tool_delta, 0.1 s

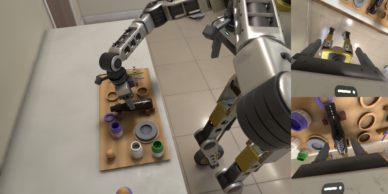R -94 668 600, 24 97 3, -14 0 99, 68. L 198 392 460, 0 100 0, -29 0 96, 110. Base. Camera 763, -4 74 67, 100 5 0

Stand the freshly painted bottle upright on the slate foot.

R505500520 L500500500 B500500500
